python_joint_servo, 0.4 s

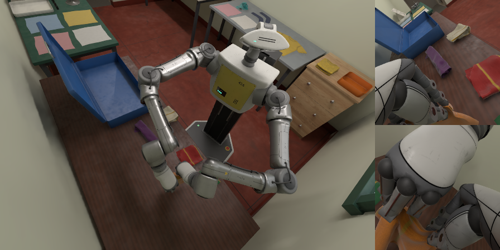R joints 88 30 -80 78 104 -47 -17, 707 86 945, 0 1 -100, 21 98 1, 0, tips 17 39 135, 27 52 135, 6 51 135, -11 47 60. L joints 64 47 -48 98 104 -77 -44, 624 106 946, 0 -1 -100, 21 98 -1, 0, tips 17 -39 135, 26 -54 136, 7 -55 136, -11 -46 60. Torso joints 679. Base. Camera 868 184 1776, -48 -26 -84, -64 75 14
right.servo_j([1.542, 0.519, -1.394, 1.369, 1.811, -0.816, -0.295])
right.gripper.move(0.000)
right.move_thumb(0.017, 0.039, 0.135)
right.move_index(0.027, 0.052, 0.135)
right.move_middle(0.006, 0.051, 0.135)
right.move_ring(-0.011, 0.047, 0.060)
left.servo_j([1.109, 0.827, -0.836, 1.717, 1.824, -1.345, -0.766])
left.gripper.move(0.000)
left.move_thumb(0.017, -0.039, 0.135)
left.move_index(0.026, -0.054, 0.136)
left.move_middle(0.007, -0.055, 0.136)
left.move_ring(-0.011, -0.046, 0.060)
torso.move(0.679)
base.move(0.000, 0.000, 0.000)

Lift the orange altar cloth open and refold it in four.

right.servo_j([1.558, 0.547, -1.389, 1.395, 1.826, -0.829, -0.291])
right.move_thumb(0.018, 0.055, 0.130)
right.move_index(0.024, 0.045, 0.132)
right.move_middle(0.006, 0.045, 0.131)
right.move_ring(-0.011, 0.046, 0.061)
left.servo_j([1.128, 0.825, -0.830, 1.729, 1.832, -1.351, -0.737])
left.move_thumb(0.018, -0.056, 0.130)
left.move_index(0.023, -0.046, 0.133)
left.move_middle(0.006, -0.047, 0.132)
left.move_ring(-0.011, -0.047, 0.060)
torso.move(0.678)
